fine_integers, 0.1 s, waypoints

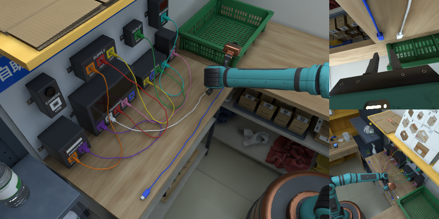R 650 -317 66, -13 -80 -59, 99 -16 0, 30. Camera 551 615 906, 26 -57 -78, -91 -42 0
65032,-31674,6551,18045,15408,-9203,3040

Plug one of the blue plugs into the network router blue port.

65052,-31642,2248,18044,15410,-9203,3040
